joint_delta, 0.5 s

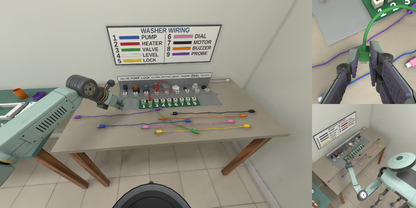R joints -89 96 77 118 81 64 -3, 712 147 133, 50 -26 -82, -46 -89 0, 17. Torso joints 599. Base. Head -5 42. Camera 239 -7 552, 74 -6 -67, -9 -100 0

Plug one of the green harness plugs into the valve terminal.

R565437546491891352131483 T498 B500500500 E499500
